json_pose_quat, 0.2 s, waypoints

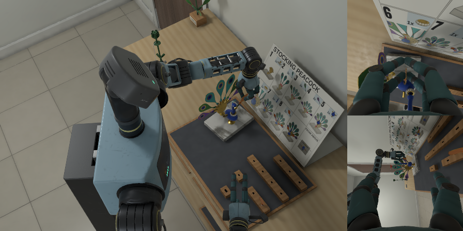R 327 61 216, 11 97 -20, 4 -21 -98, 112, tips 19 -66 131, 19 66 131, -19 66 131, -19 -66 131. L 383 555 126, -8 4 -100, 67 -73 -8, 0, tips 19 5 131, 19 -9 130, -19 -5 131, -19 9 131. Base. Camera 310 -729 1669, -12 61 -78, 99 2 -14
{"right": {"position": [0.327, 0.061, 0.216], "rotation": [0.629, -0.775, 0.019, -0.055], "gripper": 0.112, "thumb": [0.019, -0.066, 0.131], "index": [0.019, 0.066, 0.131], "middle": [-0.019, 0.066, 0.131], "ring": [-0.019, -0.066, 0.131]}, "left": {"position": [0.383, 0.555, 0.126], "rotation": [0.032, -0.931, -0.363, 0.028], "gripper": 0.000, "thumb": [0.019, 0.005, 0.131], "index": [0.019, -0.009, 0.130], "middle": [-0.019, -0.005, 0.131], "ring": [-0.019, 0.009, 0.131]}, "base": [0.000, 0.000, 0.000]}

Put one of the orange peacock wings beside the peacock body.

{"right": {"position": [0.327, 0.060, 0.216]}, "left": {"position": [0.372, 0.548, 0.120], "thumb": [0.019, 0.002, 0.130], "index": [0.019, -0.005, 0.129], "middle": [-0.019, 0.001, 0.129], "ring": [-0.019, 0.003, 0.129]}}
